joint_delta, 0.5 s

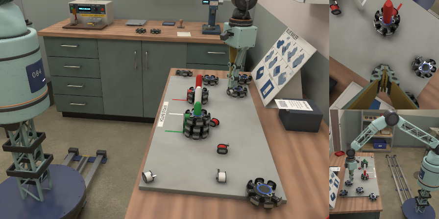R joints -6 60 78 0 42 160, 958 92 923, 0 0 -100, -44 90 0, 0. Torso joints 262. Base. Camera 806 -1071 1384, -10 88 -46, 99 12 1

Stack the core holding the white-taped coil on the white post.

R496514461499525200575 B500500500
